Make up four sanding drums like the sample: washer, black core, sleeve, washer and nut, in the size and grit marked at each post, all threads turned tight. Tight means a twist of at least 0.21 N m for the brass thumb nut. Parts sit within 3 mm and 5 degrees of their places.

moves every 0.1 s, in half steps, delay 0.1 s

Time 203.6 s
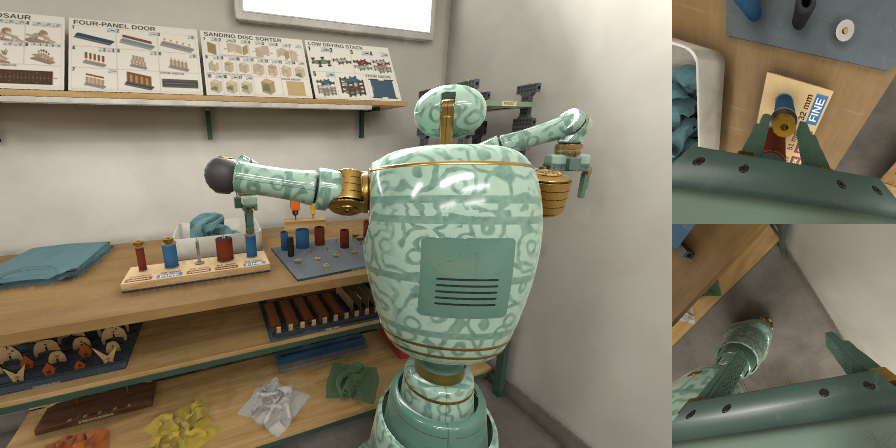C515 R678548508500600501600500492110e615521529 L426582530500600500557500418038e432524457

L502498499500386500500e498512501
L499498498501386502500
L499500498501386502500
L499500498502386499500
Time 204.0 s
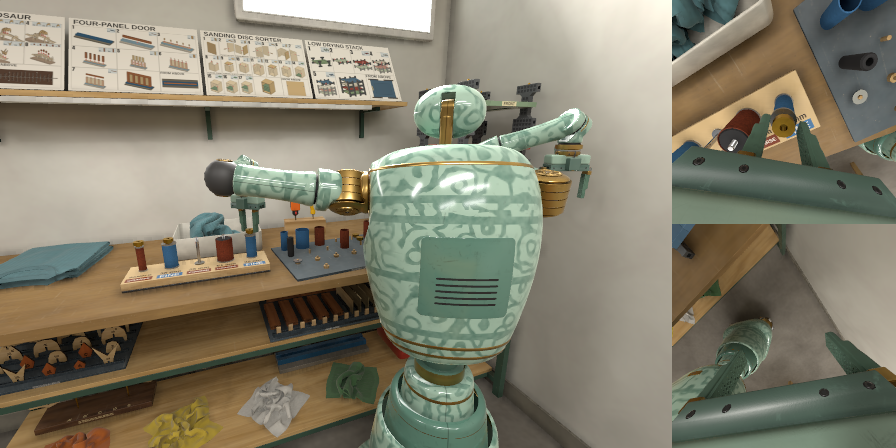C515 R678548508500600501600500492110e615521529 L426582530500600499599500485038e432526457

L500500500502386499500
L500498500500386500500e499510503
L502498499500388500500
L500500500501388502500
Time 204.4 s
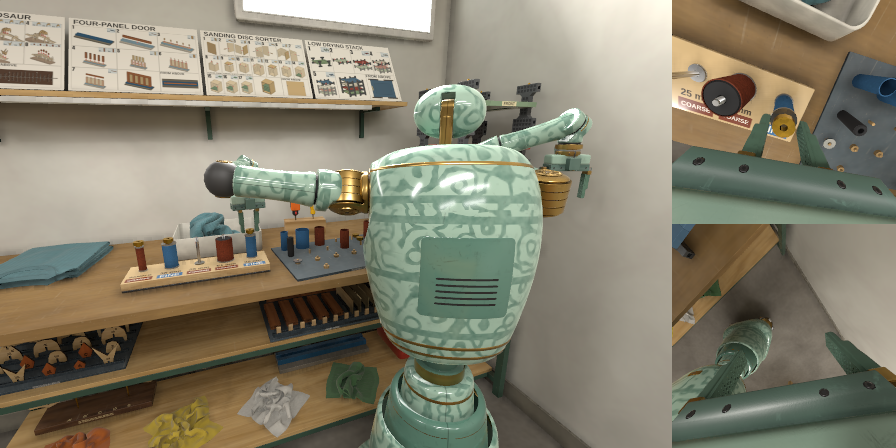C515 R678549508500600501600500492110e615521529 L426582530500600500578500563038e432527457

L501500497500386500500
L501500497500386500500e499510503
L499500498500386500500
L500500500500386500500
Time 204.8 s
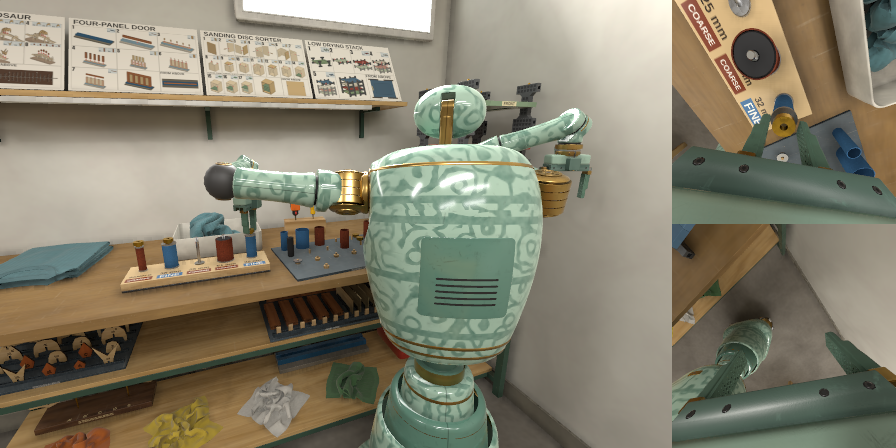C515 R678548508500600501600500492110e615521529 L426582530500600500507500600038e432529457

L500498500500386500500
L500498500500386500500e499512503
L499500498500388500500
L500500500501388502500
